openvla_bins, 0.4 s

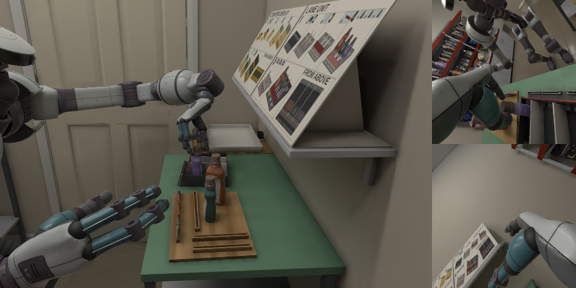R -142 87 484, 58 -44 69, 73 -11 -68, 119, tips 21 -14 152, 30 130 154, 6 130 155. L -70 9 1101, 23 97 -4, 77 -16 62, 24, tips 22 -27 153, 22 -89 155, 9 -54 91. Camera 548, 2 -93 -36

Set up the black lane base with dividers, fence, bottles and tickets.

128 128 128 128 128 128 255 128 128 128 128 128 128 128 128 128 132 106 100 129 126 129 55 128 128 128 128 127 128 128 128 129
